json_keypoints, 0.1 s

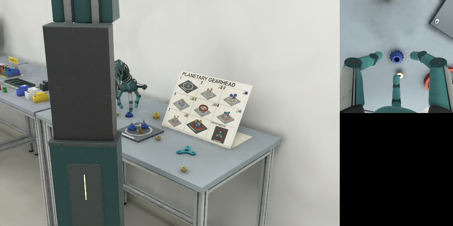R 633 -43 57, -1 0 -100, -72 69 0, 73, tips 0 -45 153, 39 22 152, -39 22 153. Base. Camera -1356 -342 745, 94 4 -34, 4 -100 1
{"arm": {"points": [634.3, -42.2, 176.5, 666.6, -74.8, 56.3, 599.9, -10.5, 56.7], "thumb": [0.0, -44.7, 152.7], "index": [38.5, 22.2, 152.1], "middle": [-38.7, 22.4, 152.5]}, "base": [0.0, 0.0, 0.000]}

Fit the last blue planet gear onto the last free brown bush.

{"arm": {"points": [633.8, -42.3, 173.4, 667.2, -75.2, 53.5, 600.0, -10.4, 53.3], "thumb": [0.0, -43.9, 152.8], "index": [38.7, 21.9, 152.8], "middle": [-39.3, 22.7, 152.6]}}
